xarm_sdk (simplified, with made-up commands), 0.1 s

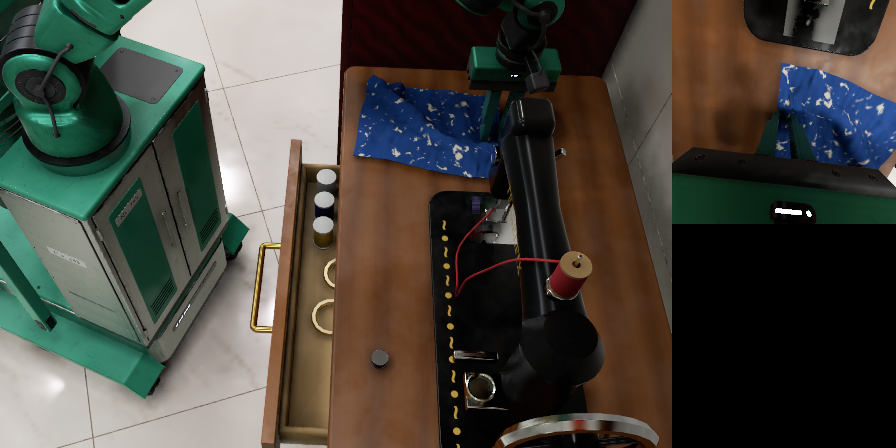R 920 199 842, 1 0 -100, -93 -38 -1, 18. Camera 968 -622 1697, -21 52 -83, 92 40 2
arm.set_servo_cartesian([920.0, 198.6, 842.4, -179.6, -0.1, -68.0])
arm.set_gripper_position(122)

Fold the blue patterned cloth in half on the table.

arm.set_servo_cartesian([917.1, 197.1, 839.3, -180.0, 0.1, -68.0])
arm.set_gripper_position(90)
